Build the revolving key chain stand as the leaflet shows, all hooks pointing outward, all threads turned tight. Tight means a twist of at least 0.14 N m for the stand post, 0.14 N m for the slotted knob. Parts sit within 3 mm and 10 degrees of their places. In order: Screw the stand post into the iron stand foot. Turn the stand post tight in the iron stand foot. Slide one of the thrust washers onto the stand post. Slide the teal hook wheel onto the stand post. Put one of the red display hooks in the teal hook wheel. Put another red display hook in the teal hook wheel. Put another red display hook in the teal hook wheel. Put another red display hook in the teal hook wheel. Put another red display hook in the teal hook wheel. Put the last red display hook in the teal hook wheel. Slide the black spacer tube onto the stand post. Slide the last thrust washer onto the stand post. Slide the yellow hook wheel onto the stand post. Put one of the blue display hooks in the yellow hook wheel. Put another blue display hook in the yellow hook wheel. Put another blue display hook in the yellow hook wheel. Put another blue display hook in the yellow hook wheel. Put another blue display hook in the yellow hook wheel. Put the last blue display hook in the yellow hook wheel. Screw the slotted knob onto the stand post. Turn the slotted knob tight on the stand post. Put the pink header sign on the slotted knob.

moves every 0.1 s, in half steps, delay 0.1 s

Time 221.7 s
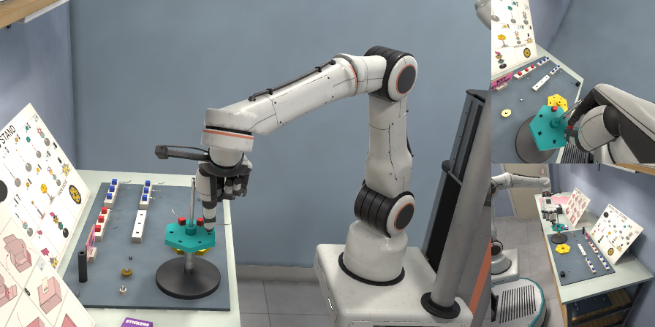C523 R495634493500600504496496600000t521551676i523581678m509564589r485561580l469559572e582555521

R500510502
R500510502500498500500
R500506506500488500500
R501500510500476502500
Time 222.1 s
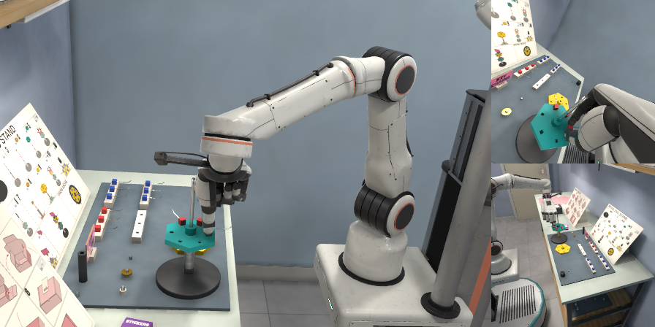C523 R495637493500600504496496600000t522551676i523581678m509564589r485561580l469559572e581555521

R499496514500462502500
R497498518500452500500
R495498520498448500500
R493496520498446502500
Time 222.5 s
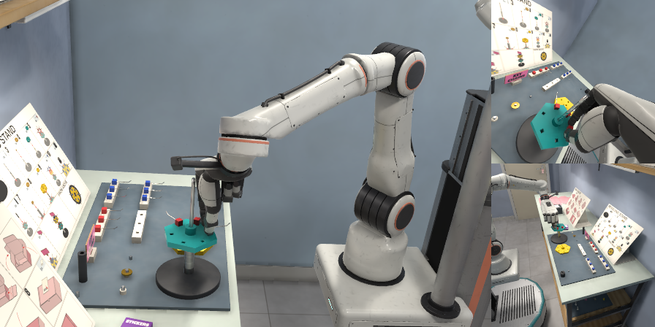C523 R494638495500600504470496595000t522551676i523581678m509564589r485561580l469559572e588553526

R491496517500448502500
R491496517500446502500
R489498515498446502500
R487498513498448502500
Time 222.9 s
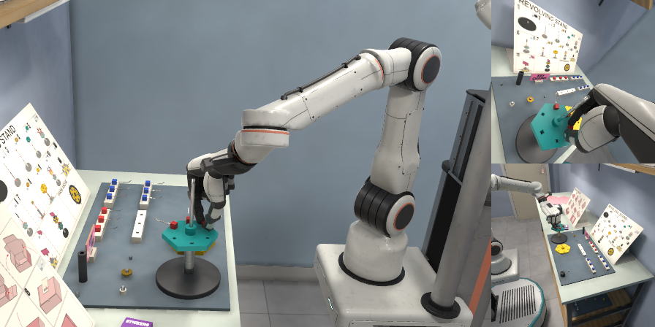C523 R492638499499600503435497576000t522551676i523581678m509564589r485561580l469559572e600552535

R489498511500458502500
R492496507500470502500
hold
R500498502498496502500
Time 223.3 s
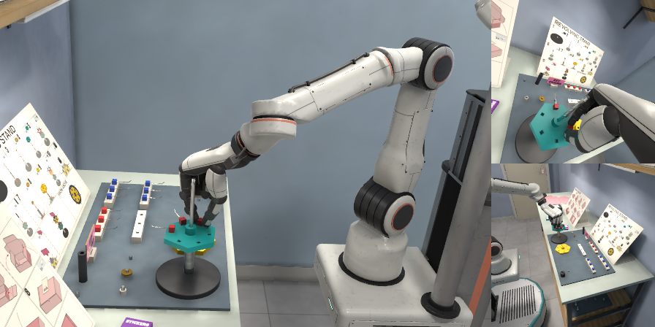C523 R490638501498600503414497551000t522551676i523581678m509564589r485561580l469559572e608552541

hold
hold
Rt501507498i501493498
Rt500502499i500498499
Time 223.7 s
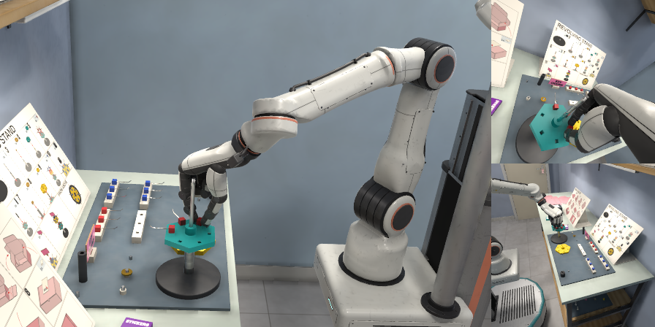C523 R490637501497600502413497549000t522551676i523581678m509564589r485561580l469559572e609552541

Rt500499500i500501500
Rt500499500i500501500
Rt500498500i500502500
Rt500498500i499502500
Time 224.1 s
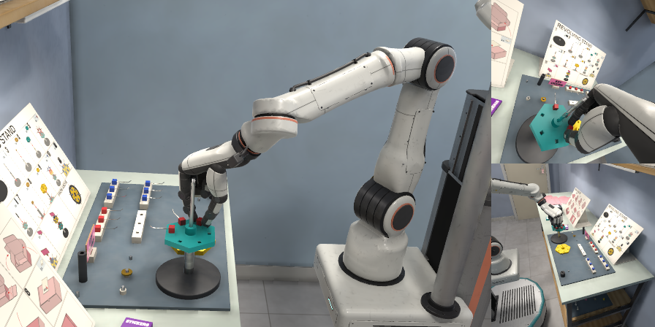C523 R490637501497600502413497549002t521550676i523582678m509564589r485561580l469559572e609552541

Rt500496500i499504500
Rt500497500i499504500m500500503r500499502l500499502
Rm500497506l501498505
Rm500498511r500497508l500498504
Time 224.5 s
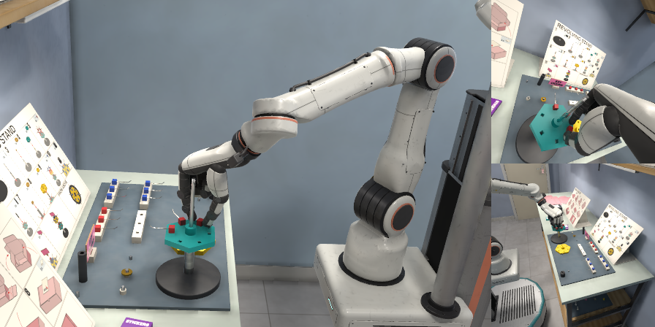C523 R490637501497600502413497549008t521546676i522586678m509564591r485560581l469559573e609552541

R500498502i500501500m500499505r500498505l501498507
R500490502m499500503r500499504l501499505
R500478502m499500503r500500503l501500504
R500466502m499502505r500500503l501500502
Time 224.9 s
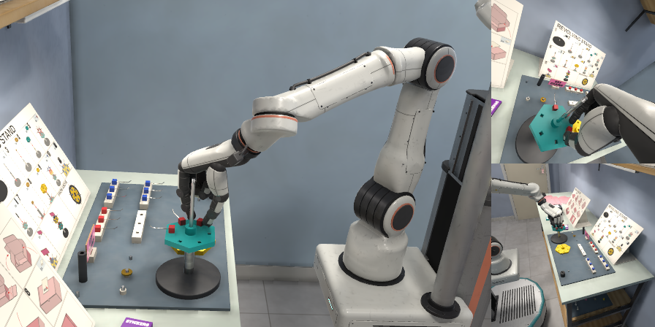C523 R489636501497600502413497549008t521546676i522588678m509562598r486558587l469556581e609552541

R500458506m500501505r500500503l501500503
R497450518r500500503
R494450534m500499502r500500503
R483474551500502500500m500499502l500499501
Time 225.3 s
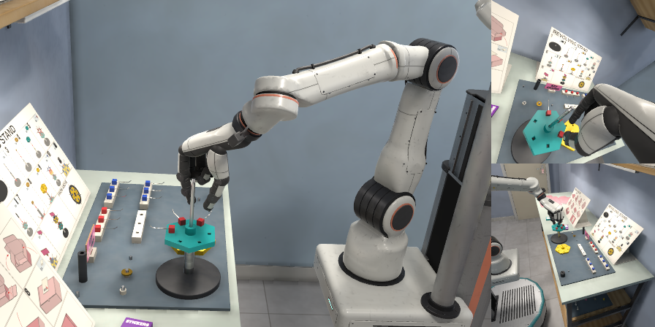C523 R489628503497600502413497550008t521546676i522588678m509563603r486558591l470556583e611552542

R470502562500506500500r500499502
R448522565500516500500
R426530560502526500500l501500500
R411536553502532502500
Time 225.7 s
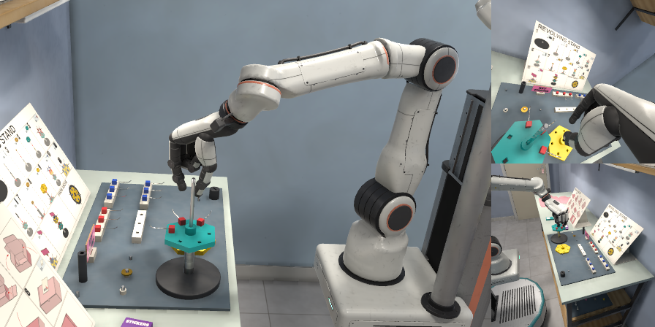C523 R480627516498600501417498556008t521546676i522588678m509562605r486557593l469555584e609552540

R409536546502534502500
R405534544502536502500
R403534540502536502500
R403536538502536502500
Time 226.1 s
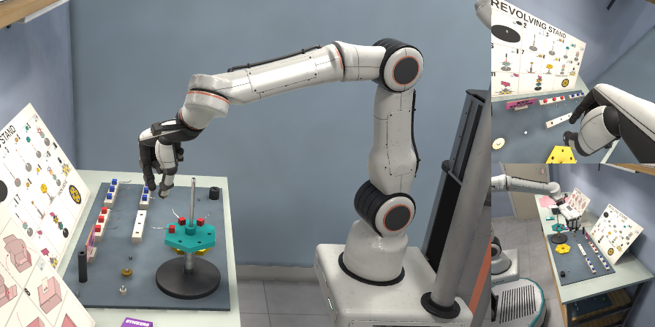C523 R460635526499600502434498575008t521546676i522588678m509562605r486557594l470555584e588553532

R403538538502538502500
R408542536502540502500
R410548536502542502500
R420554531502542502500
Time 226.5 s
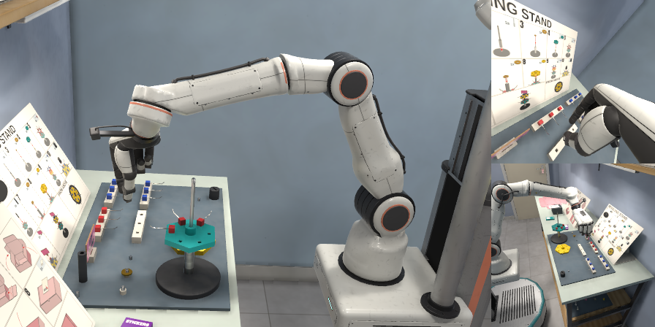C523 R442642533500600502455498589008t521546676i522588678m509562605r486557594l470555584e562561527

R434556526502540502500
R453554517502536504500
R473552510502528502500
R490542505502518502500
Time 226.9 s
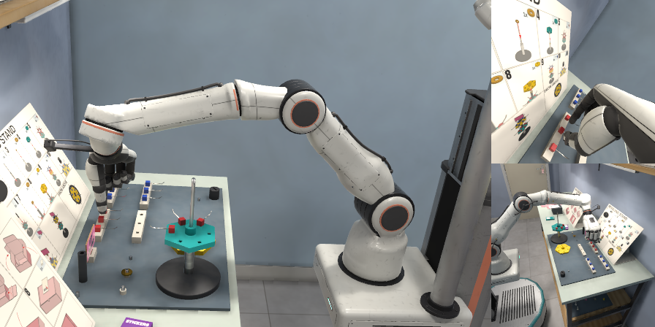C523 R427656539500600503486497599008t521546676i522588678m509562605r486557594l470555584e539578524

R498532502
R502522500
R502518500
R502512500
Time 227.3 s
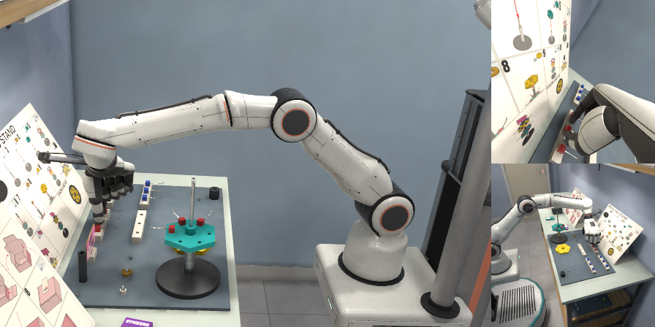C523 R426662540500600504492496600008t521546676i522588678m509562605r486557594l470555584e535583523

hold
Rt500499501
R502502502
hold
R502502502t500504500i500495500
R502500500
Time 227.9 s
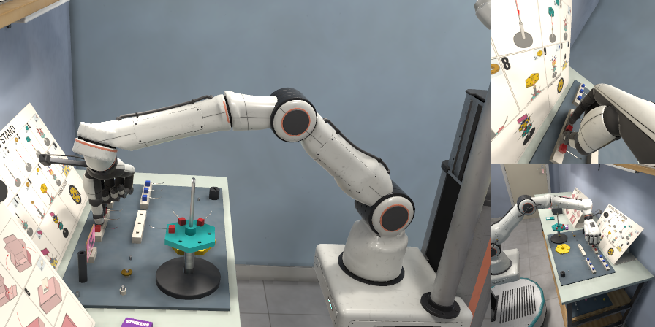C523 R426663539500600504492496600007t521546677i522588678m509562605r486557594l470555584e535583523

Rt500505500i500495500
Rt500505500i500495500
Rt500505500i500495500
Rt500503500i500499500
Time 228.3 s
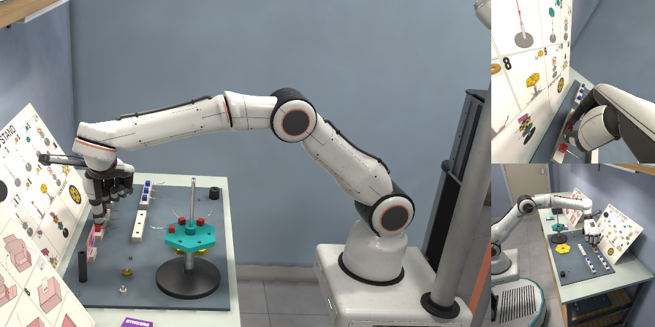C523 R426663539500600504492496600001t521550677i522582679m509562605r486557594l470555584e534583523

Rt501504498i501496498m500500499
Rt501508497i501492497m500500496r500501497l500501497
Rt501511496i502490496m500499495r500500496l501500496
R502496504i501491497m500500495r500500496l501501496
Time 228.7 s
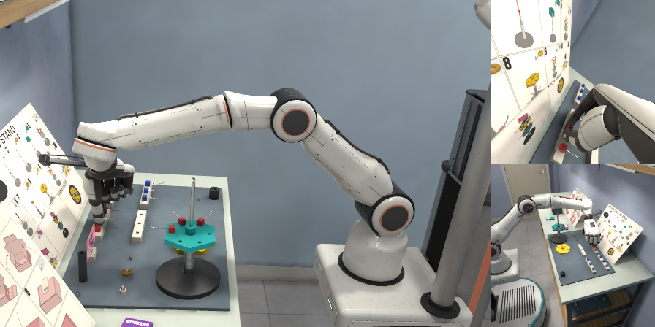C523 R426663539500600504492496600000t521551677i523581678m509562603r486557592l470556583e534583523

R502490504m500500495r500500496l501501496
R502482502m500500496r500500496l501501496
R502478500m500500496r500501496
R514472497m500500496r500501496l500501497
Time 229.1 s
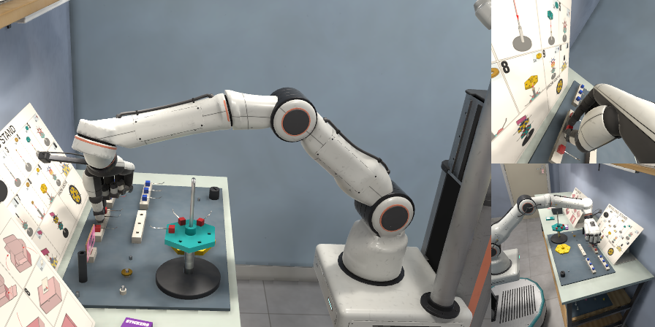C523 R426661540500600504492496600000t521552676i523581678m509562597r486557587l470557578e535583523

R530464494m500500496r500501496l500501497
R555456487m500500496r500501496l500501497
R577452481m500500496r499501497l500501497
R592452476500502498500
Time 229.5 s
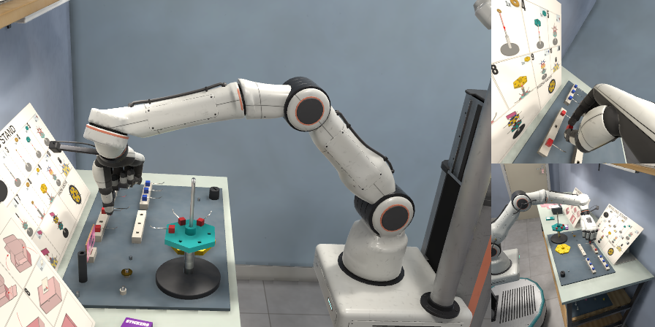C523 R432655538499600504492496600000t521552676i523581678m509562593r486558582l470558575e541576524

R598454476m500501497r499502498l500501498
R600458476500502498500
R598458476
R600460474
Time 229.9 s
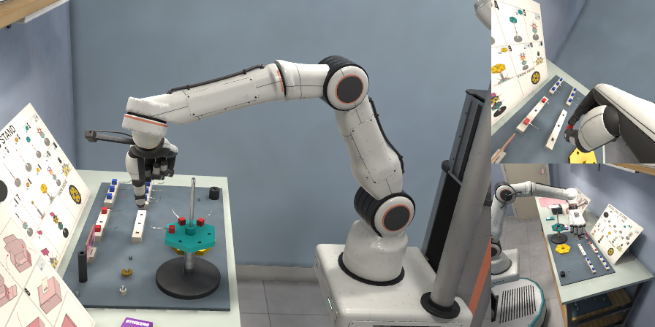C523 R455644532499600504493496600000t521552676i523581678m509563589r485560580l469559572e559563525

R600460474
R598460470
R598460466498502496500
R593460462
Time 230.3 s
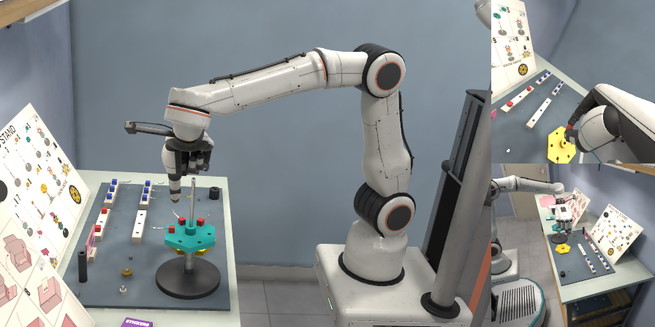C523 R476635526498600504493496600000t521552676i523581678m509563589r485560580l469559572e577555527

R589460455500502496500
R578460441
R563462428
R535474418
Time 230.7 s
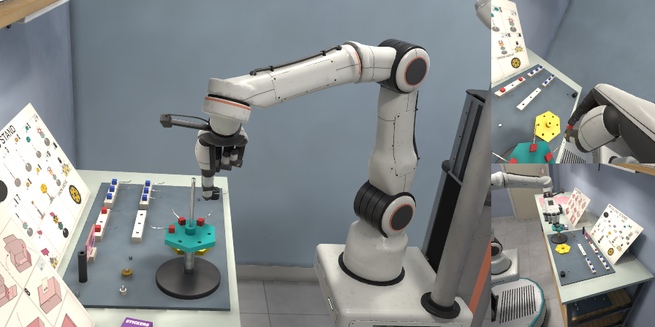C523 R494627514498600504494496600000t521552676i523581678m509563589r485560580l469559572e590552531

R508486408498502496500
R493512417
R492536435498502498500
R494542460
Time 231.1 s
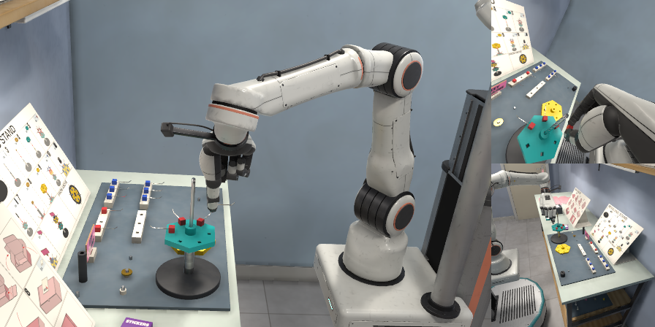C523 R496626497500600504495496600000t521552676i523581678m509563589r485560580l469559572e586554525

R497536482
R500522496
hold
hold
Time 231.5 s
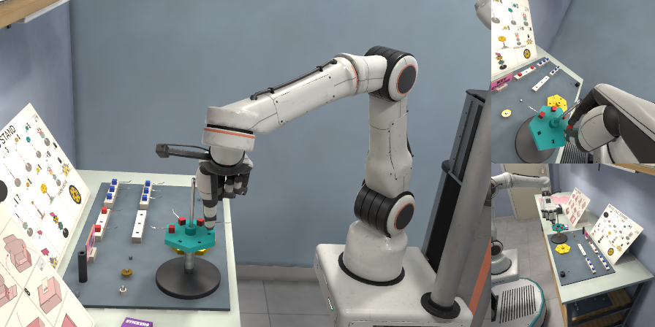C523 R495633493500600504495496600000t521552676i523581678m509563589r485560580l469559572e582555521

R500504502
R500510500500502500500
R500512502
R502512502
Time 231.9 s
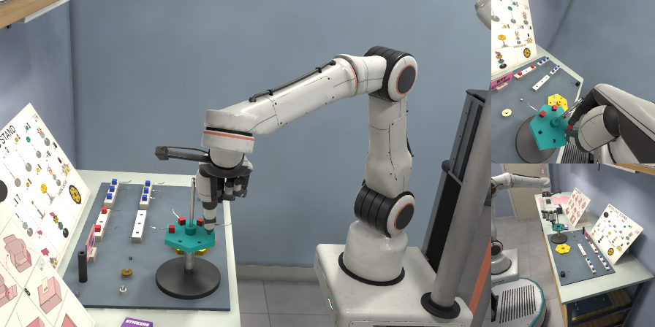C523 R495635493500600504496496600000t521552676i523581678m509563589r485560580l469559572e582555521

R502512504
R502510504500498500500
R500504506500488500500
R499500510500476500500
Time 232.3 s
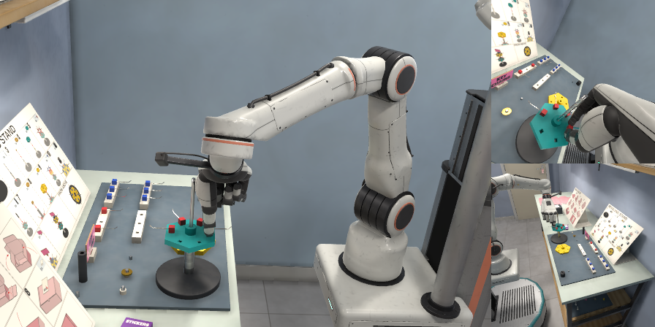C523 R495637493500600504495496600000t521552676i523581678m509563589r485560580l469559572e581555521

R499498514498462500500t502509498m500501500r500501499
R499498518498452500500
R495496520500446502500
R493496520500446502500
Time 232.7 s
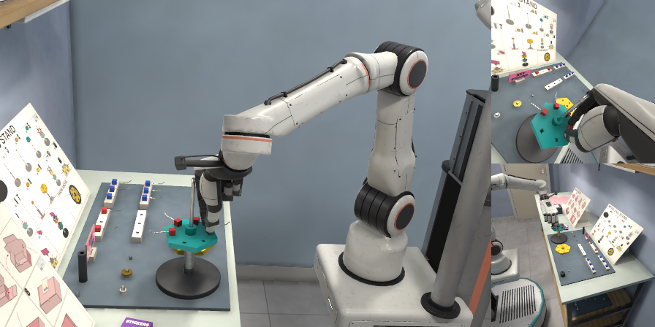C523 R495637495500600503470497595000t521551676i523581678m509564589r486561579l469559572e589553526

R493498518498446502500
R491498517498446502500
R489496517500446502500
R487496515500448502500
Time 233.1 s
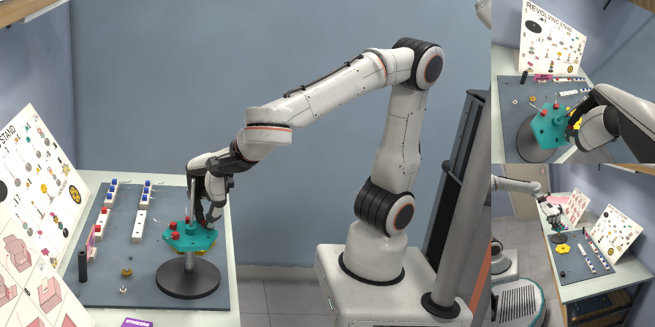C523 R493637499499600503434497575000t521551677i523581678m509564589r486561579l469559572e600552536

R489498511498458502500
R492498507498470504500
R496496504500484504500
R500498502500496502500
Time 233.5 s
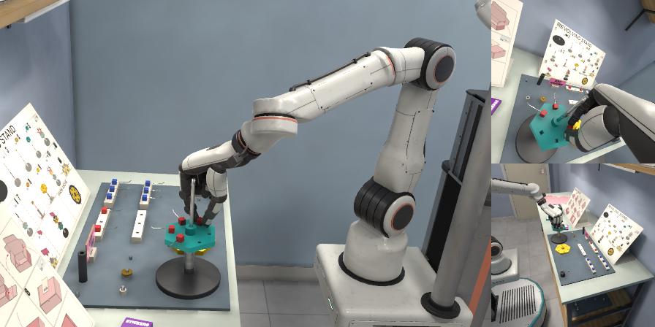C523 R490637501498600502413497549000t521551677i523581678m509564589r486561579l469559572e608552541

hold
hold
R500498502t501507498i501493498
Rt500502499i500498499
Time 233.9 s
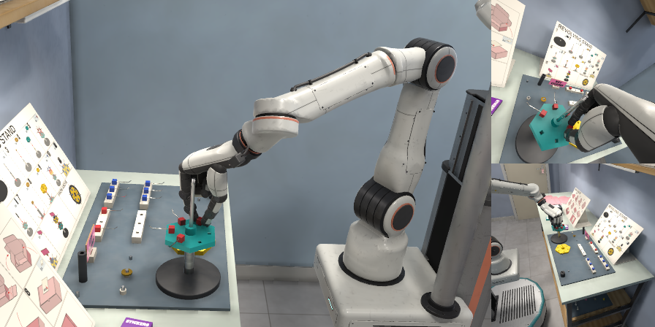C523 R490637501497600502413496548000t521551677i523581678m509564589r486561579l469559572e609552542

Rt500499500i500501500
Rt500499500i500501500
Rt500498500i500502500
Rt500498500i499502500
Rt500495500i499505500m500499502r500499502l500499502
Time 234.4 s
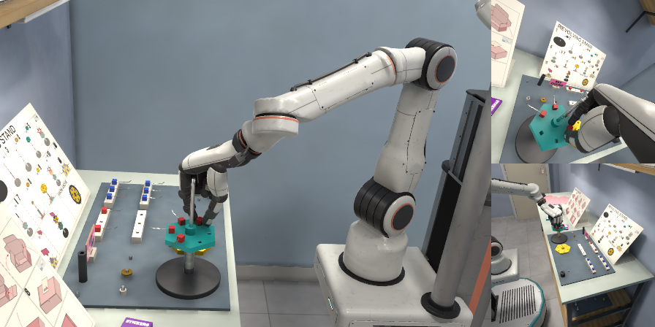C523 R490637501497600502413496548003t521549677i523583678m509564589r486561579l469559572e609552542

Rm500501505r500496504l501496504
Rm500499507r500497509l500499506
Rm499498511r500499506l502497506
Rr500500504l501499507
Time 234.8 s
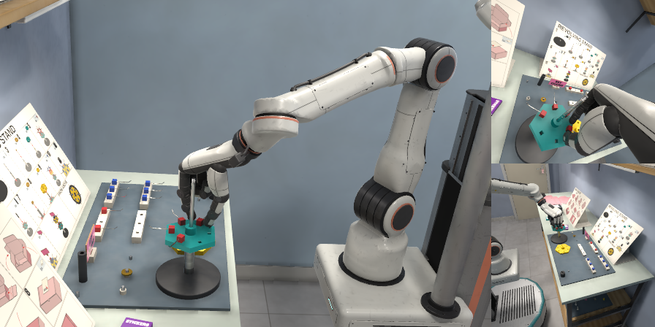C523 R490637501497600502413496548010t521545677i522588678m510564595r486557586l469557577e609552542

R500490502m499501505r500500503l501499506
R500478502m500500503r500500503
R500468502500504500500m500500503r500500503
R496462506500510500500r500500503l501500501
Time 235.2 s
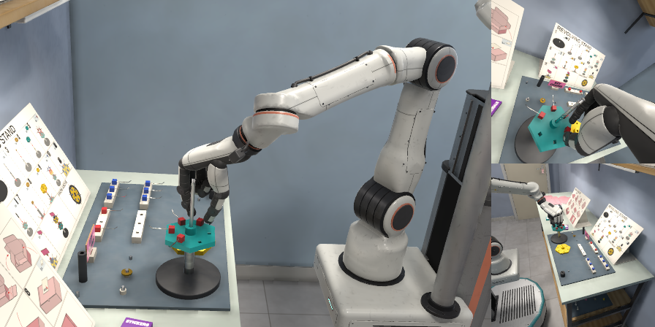C523 R490634501497600502413496549009t521545677i522588678m509562603r486557590l470556583e609552542

R483462523500518500500m500500502r500500503
R469470544500526500500
R454492563500532498500m499500501
R443510577500534498500
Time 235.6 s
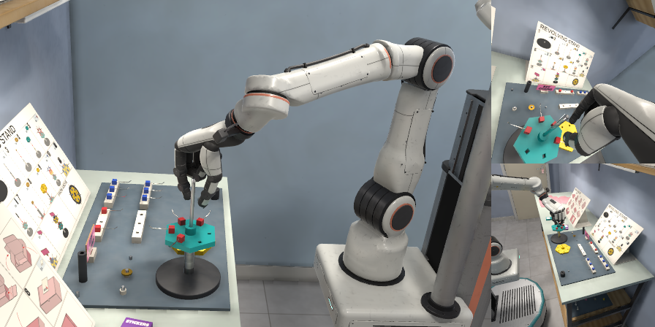C523 R485627507497600502421496562009t521545677i522588678m509562605r486557593l470555584e607552540

R437526580502532500500
R437534580502530502500i501500500
R433538576502528502500
R430538570502528502500
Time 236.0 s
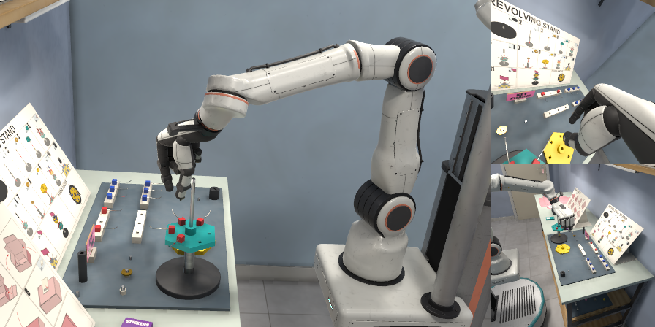C523 R471633524499600502438498578009t521545677i523588678m508562606r486557593l470555584e595552534

R424538563502530502500
R420538559502530502500
R419538553502528502500
R413538549502528502500
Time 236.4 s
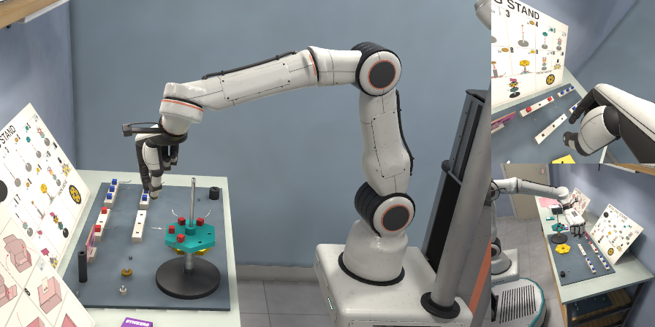C523 R455641538500600502456498590009t521545677i523588678m508562606r486557593l470555584e576555531

R409538542502528502500
R409540538502528502500
R416544537502528502500
R424546533502528502500
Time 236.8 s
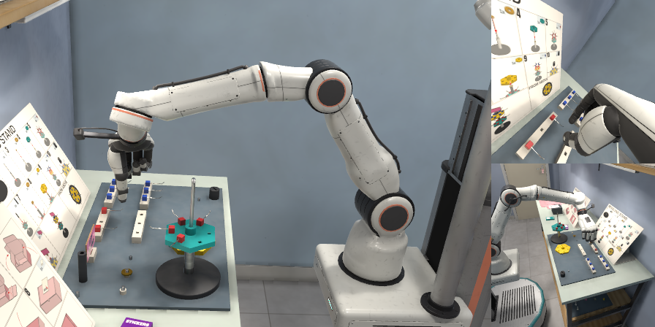C523 R435650547500600503477497597009t521545677i523588678m508562606r486557593l470555584e552567529

R446542523502522502500
R469538512502514502500
R490530505m499500500
R498526502500502502500
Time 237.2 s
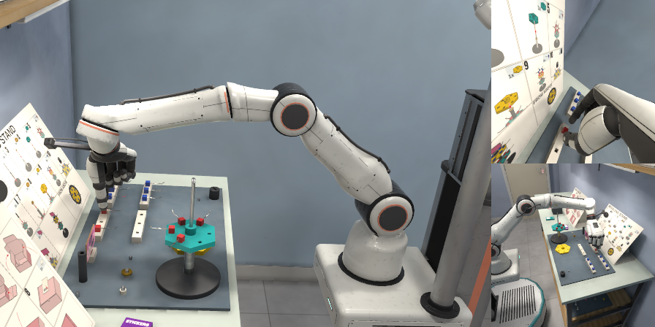C523 R425659551501600504491497600009t521545677i523588678m508562606r486557593l470555584e535581528

R502520500
R502518500
R502510500m499500500
Rt501500500i501500500
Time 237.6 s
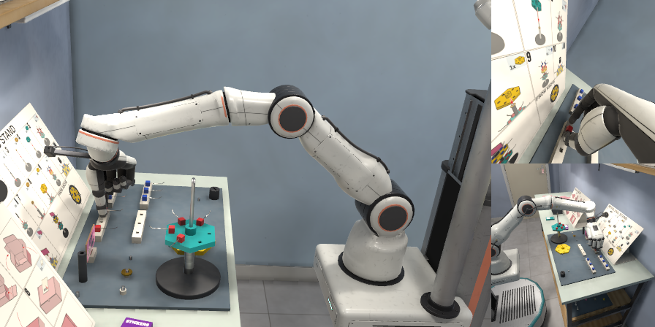C523 R425663551500600503492497600009t520545676i523588678m507562606r486557593l470555584e534582528

Rt501500500
hold
Rt501502500i500498500
R502500502t501504500i501496500
Ri501496500
R502498502t501504500i501496500m499500500
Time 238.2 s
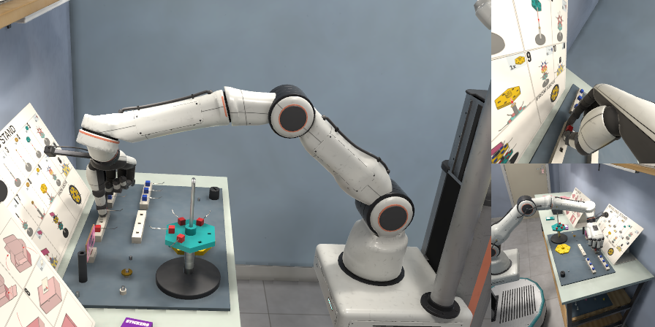C523 R425663551500600503492497600006t521546676i525586678m507562606r486557593l470555584e534582528

Rt500504500i500496500
Rt500505500i500496500
Rt500499500i499498500m501500500
R502500500t500503499i499497499m501500499
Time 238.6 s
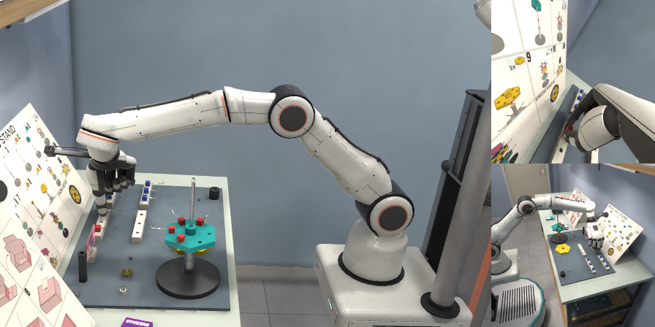C523 R425663551500600503492497600001t521550677i525581679m506562606r486557593l470555584e534582528

Rt501507497i500494497m502500495r500500497l500501497
Rt501511497i500491497r500500496l501500496
Rt501510497m501500495r500500496l501501496
R502498500m501500496r500500496l501501496
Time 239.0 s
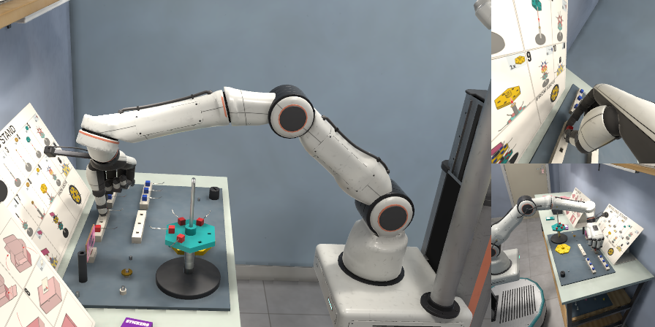C523 R425664551500600503492497600000t521550676i525580678m508562602r486557591l470556582e534582528

Ri501492497m501500496r500500496
Ri500492497m501500496r500501496l500501497
R504500500m501500496r500501496l500501497
Rm500500496r500501496l500501497
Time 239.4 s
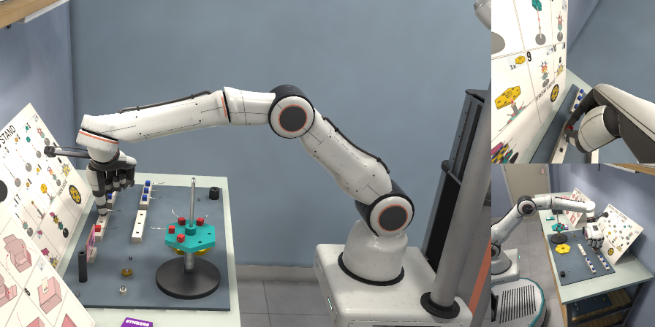C523 R425664551500600503492497600000t521551676i524580678m509563597r486557586l470557578e534582528

Rm500500496r499501496l500501497
R502496500m500500496l500501497
R500492500m500501496r499502498
R500486500
